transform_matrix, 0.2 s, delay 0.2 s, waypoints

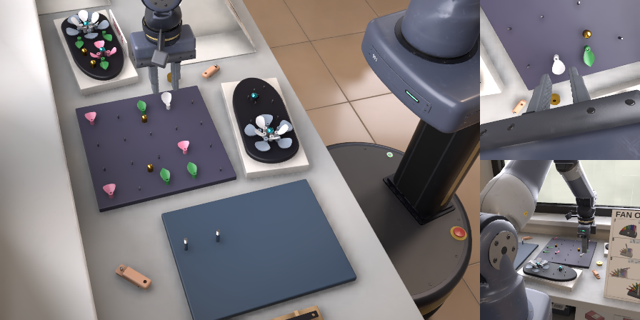R 569 -173 58, 0 0 -100, 99 -15 0, 28. Base. Camera 863 580 815, -35 -53 -77, -88 47 7
matrix: 0.154 0.988 0.003 0.569 0.988 -0.154 0.002 -0.173 0.002 0.003 -1.000 0.058; gripper: 0.028
base: 0.000 0.000 0.000

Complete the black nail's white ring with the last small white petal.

matrix: 0.152 0.988 0.004 0.570 0.988 -0.152 0.001 -0.172 0.002 0.004 -1.000 0.046
